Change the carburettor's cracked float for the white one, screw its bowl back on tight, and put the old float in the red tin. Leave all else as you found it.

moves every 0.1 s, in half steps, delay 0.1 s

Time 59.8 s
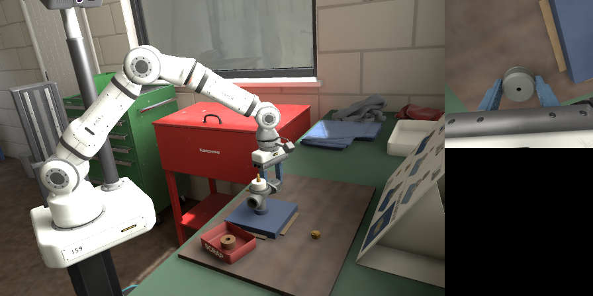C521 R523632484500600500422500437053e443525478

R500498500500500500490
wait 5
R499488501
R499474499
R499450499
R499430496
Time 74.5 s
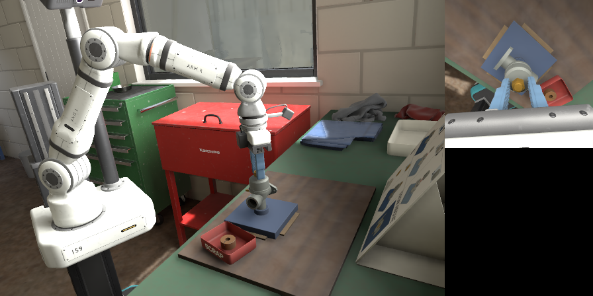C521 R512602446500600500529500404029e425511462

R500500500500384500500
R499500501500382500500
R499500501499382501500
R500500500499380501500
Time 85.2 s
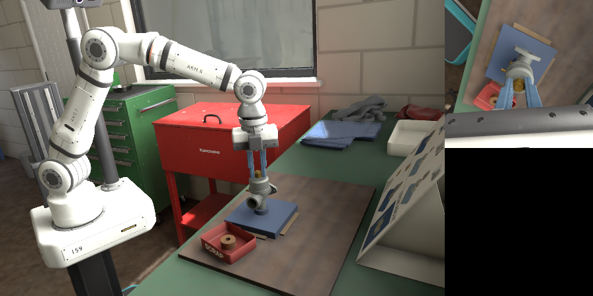C521 R511603446499600501599501485018e425511462

R500500497499618499500
R500500497499618499500
R500500497499614499500
R500498497499600499511
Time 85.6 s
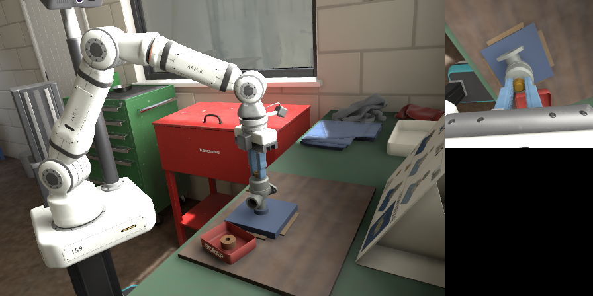C521 R511603446500600501551501414018e425511462

R499498499499562499500
hold
R500500500
R500500500500492500500
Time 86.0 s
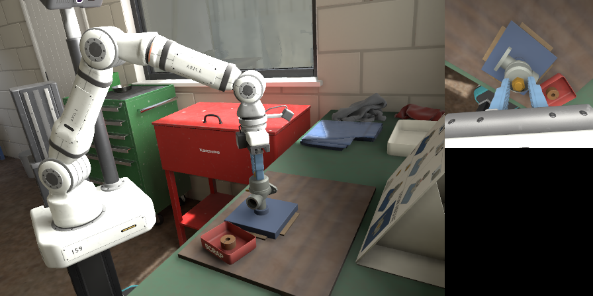C521 R511602446500600500516500401029e425511462

R500500500500456500500
R500500500500416500500
R500500500500394500500
R500500500499386501500
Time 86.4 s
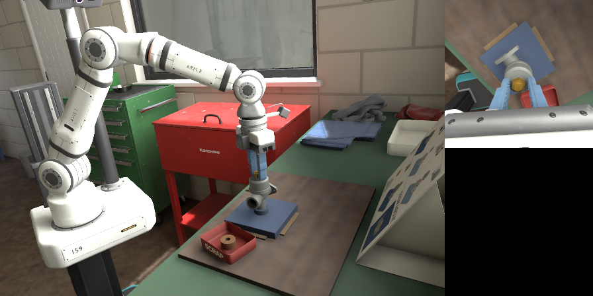C521 R511603446500600500555500417029e425511462

R500500500499382501500
R500500500500380500500
R500500500500380500500
R500498500500382500500
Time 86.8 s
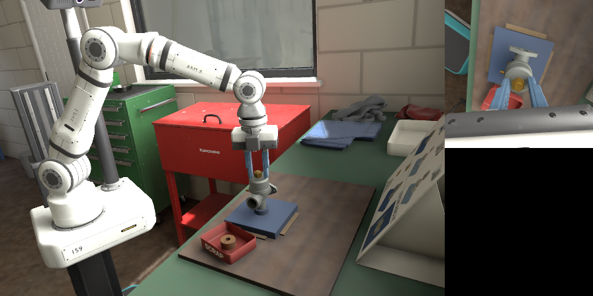C521 R511603445500600500599500490029e425511462

R499498501499382501500
R500500500499380501500
R500500500500380503500
R500500500501382501500
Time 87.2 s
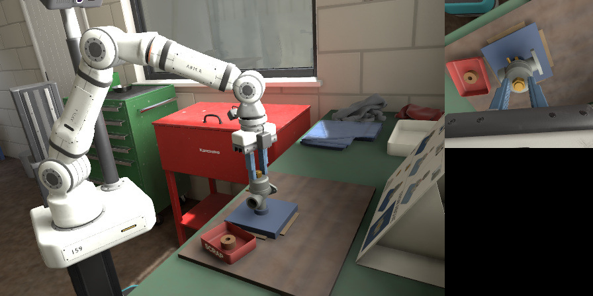C521 R511603446500600500570500571029e425511462

R500500500500382500500
R500498500500382500500
R500500500499380501500
R500500500499380501500
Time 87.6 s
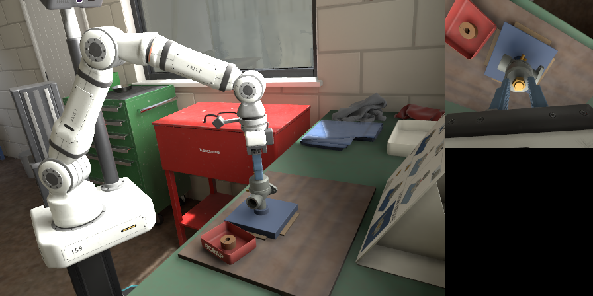C521 R511602446500600500490500599029e425511462

R499500501500382500500
R499500501500382500500
R499500499499382501500
R500498500499380501500
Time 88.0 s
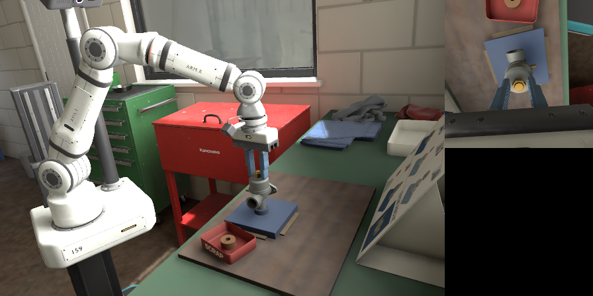C521 R511603446500600500416500555029e425511462

R500498500500380500500
R500500500500382500500
R500500500500388500500
R500500500499400501471
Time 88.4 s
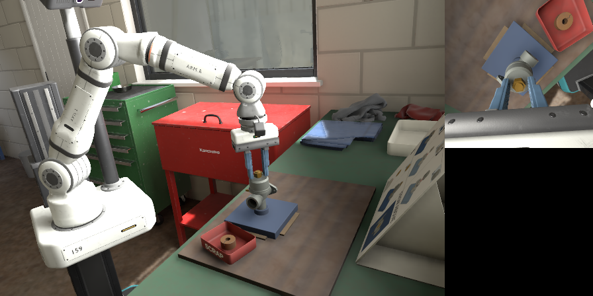C521 R511603446500600500405500470029e425511462

R500500500500438500500
R500500500500478500500
hold
hold
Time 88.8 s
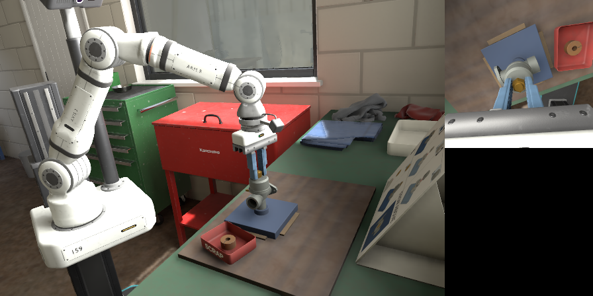C521 R511603446500600500423500437020e425511462

hold
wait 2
R500498500500544500500
R500500500500588500500
R500500500500608500500
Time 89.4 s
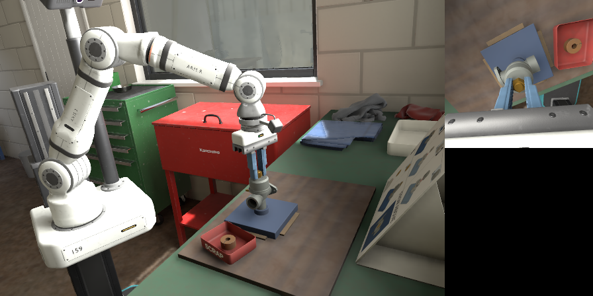C521 R511603445500600500415500447018e425511462

R500498500501614499500
R501498501500618497500
R501500501499620499500
R501500501501620499500
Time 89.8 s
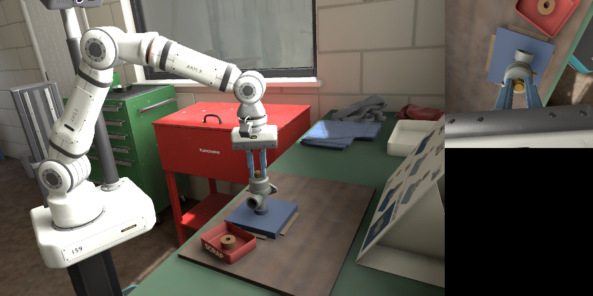C521 R511603445500600500404500528018e425511462

R501500501501620499500
R503500500500618497500
R503500500500618497500
R503500500499620499500
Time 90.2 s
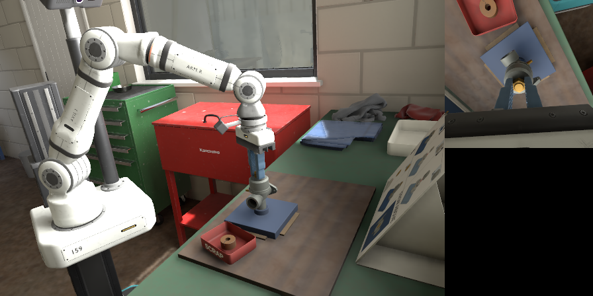C521 R511603446500600500462500592018e425511462

R503500500499620499500
R503500500500618497500
R503500497500618497500
R503500497500620497500
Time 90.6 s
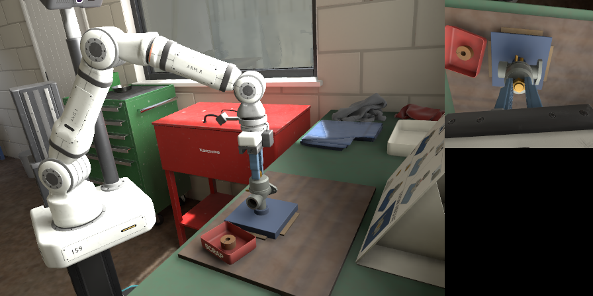C521 R511603446499600500548500588018e425511462

R503500497500620497500
R503500497499618499500
R503500497499618499500
R500500497500620497500
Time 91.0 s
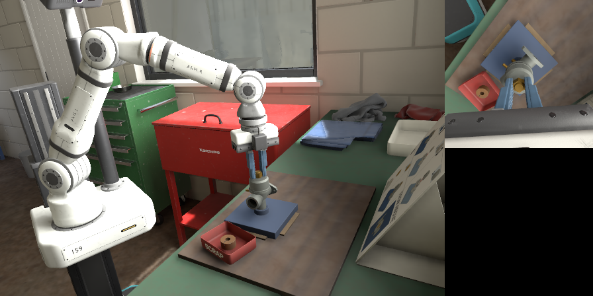C521 R511603446500600500598500518018e425511462

R500500497500620497500
R500500497499618499500
R500500497499618499500
R500500497499614499500
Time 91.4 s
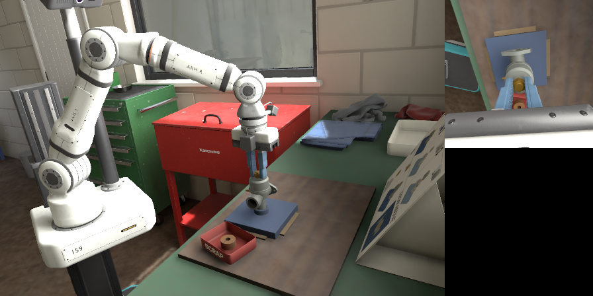C521 R511603446500600500576500435018e425511462

R500500497499600499511
R499498499499562499500
hold
hold
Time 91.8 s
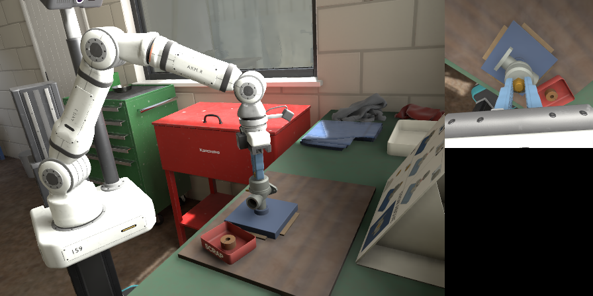C521 R511603446500600500517500402021e425511462

R500500500500492500500
R500500500500456500500
R500500500500416500500
R500500500500394500500
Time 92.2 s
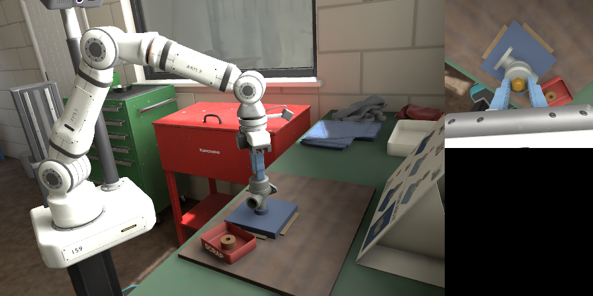C521 R511603446500600500529500404029e425511462

R500500500500384500500
R500500500499382501500
R500498500499382501500
R500500500501380501500
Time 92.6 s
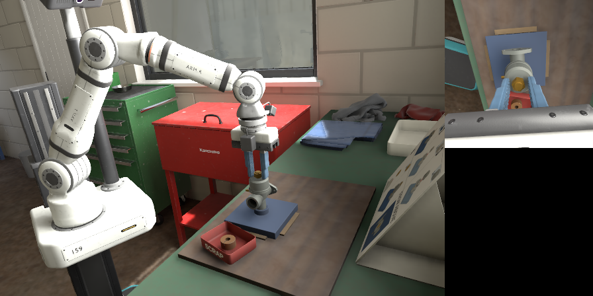C521 R511603445500600500591500457029e425511462

R500500500501380501500
R500500500500382500500
R499500501499382501500
R500500500499382501500
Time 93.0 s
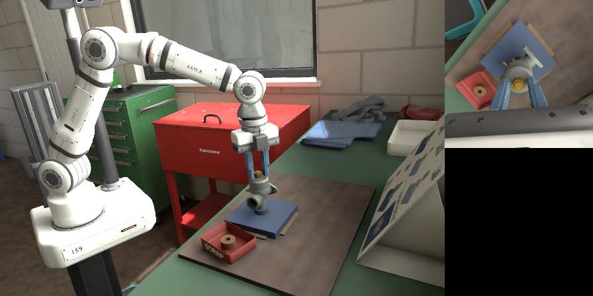C521 R511603446500600500590500544029e425511462

R500500500500380500500
R500500500500380500500
R500498500499382501500
R500498500499382501500
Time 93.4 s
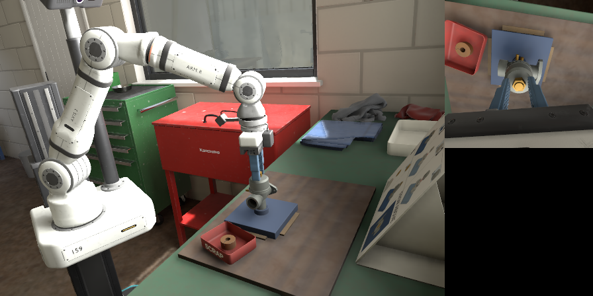C521 R511603446500600500522500597029e425511462

R500500500500382500500
R500500500500382500500
R500500500499380501500
R500500500499380501500
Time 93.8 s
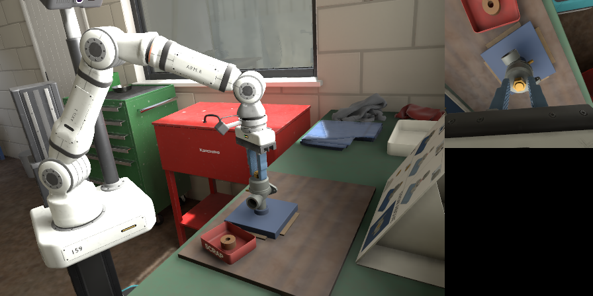C521 R511603446500600500439500579029e425511462

R500500500500382500500
R500500500500382500500
R500498500499382501500
R499498501499386501500
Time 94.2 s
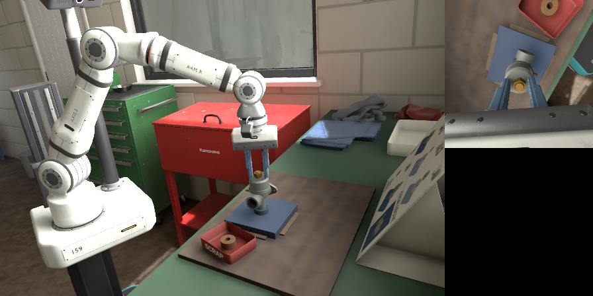C521 R511603446500600500400500502029e425511462

R499500501500398500471
R500500500500438500500
hold
hold
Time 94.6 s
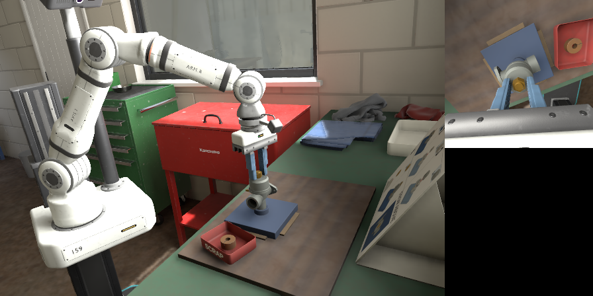C521 R511603446500600500422500438022e425511462

R500500500500500500500
hold
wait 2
R500500500500536500500
R500500500500576500500
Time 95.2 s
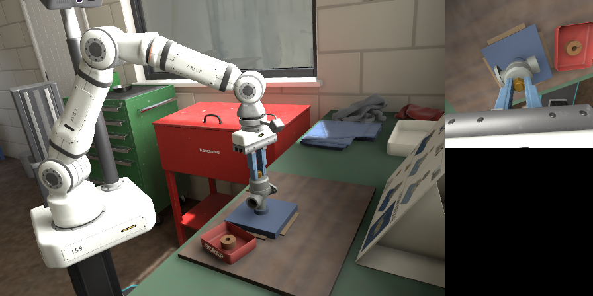C521 R511603446500600500423500437018e425511462

R500500500501600499500
R500500500501612499500
R500500500500618500500
R500500500500620500500
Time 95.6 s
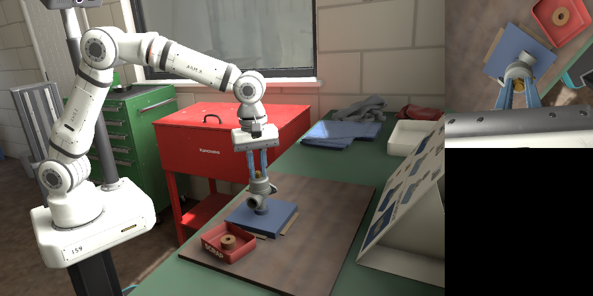C521 R511603446500600500400500500018e425511462

R501500501499620499500
R501500501500618497500
R503500500500618497500
R503500500501618499500
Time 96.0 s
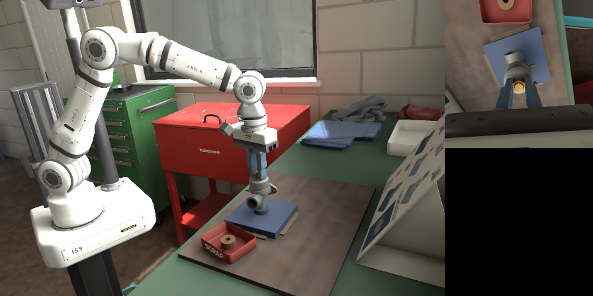C521 R511603446500600500437500578018e425511462

R503500500501620499500
R503500500500620497500
R501500499499618499500
R501500499499618499500
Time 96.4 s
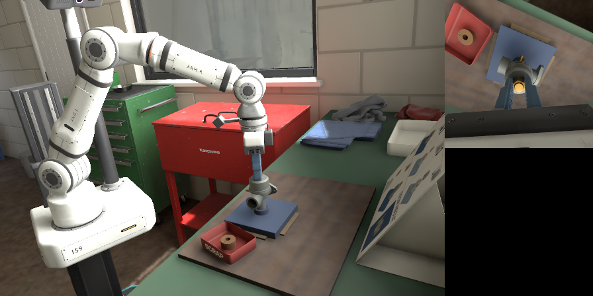C521 R511603446499600500521500598018e425511462

R501500499499620499500
R501500499499620499500
R501500499499618499500
R501500499499616499500
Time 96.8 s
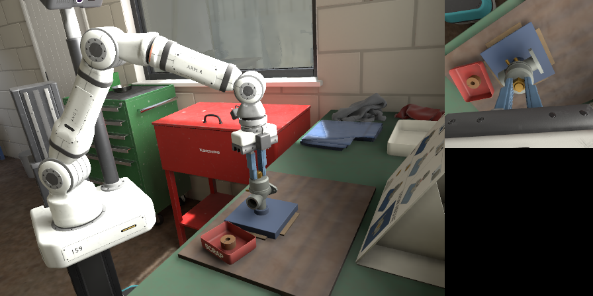C521 R511603446499600500589500545018e425511462

R501500499499606499500
R501500499499596499500
R500500497499590499500
R500500497499588499500
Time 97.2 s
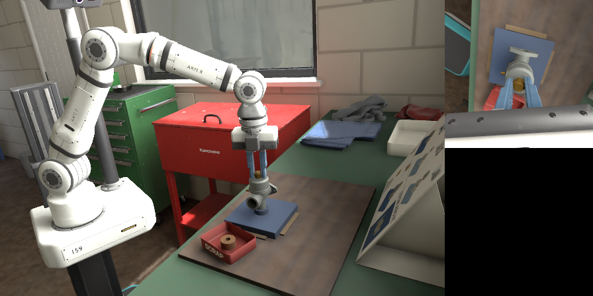C521 R511603446499600500595501468018e425511462

R500500497499582499500
R500500497499572499500
R501500499499562499500
R501500499499552499500
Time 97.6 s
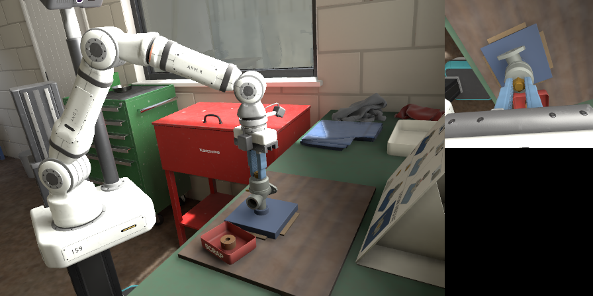C521 R511603446500600500561500420019e425511462

R501500499500530500500
R499500499500512500500
hold
hold
